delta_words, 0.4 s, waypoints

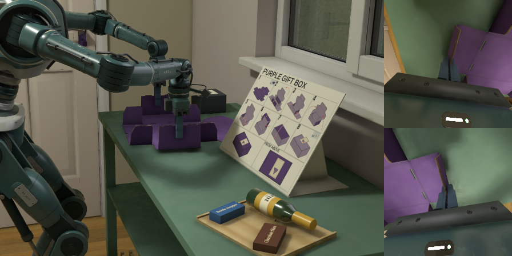R -34 520 1694, 0 100 0, 22 0 -98, 2. L -125 520 2099, 0 100 0, 22 0 -98, 2. Base. Camera 581, 0 28 96, 100 -2 0

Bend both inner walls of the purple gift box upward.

R left 3 up 51 away 17 tipnear 1 close 2 L right 5 up 50 near 17 tipaway 1 close 2 B500500500
